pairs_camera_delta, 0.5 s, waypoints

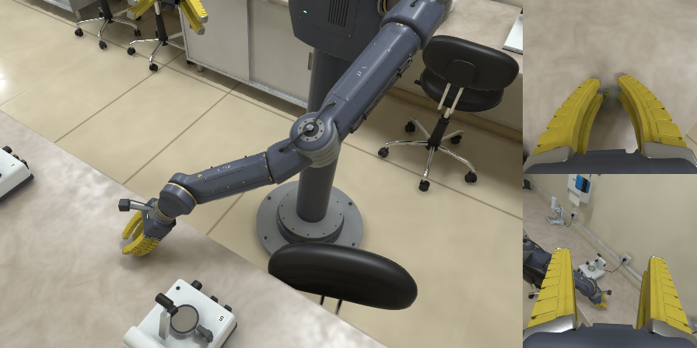R -194 -322 814, 9 80 -59, -94 -12 -31, 110. L -352 190 1057, -67 60 44, -24 -74 63, 27. Camera 1711, 0 -65 -76

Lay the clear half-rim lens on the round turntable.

L: position x=+9 y=+6 z=+7 rotation rx=-0.3 ry=-5.4 rz=-6.2 grip=-2
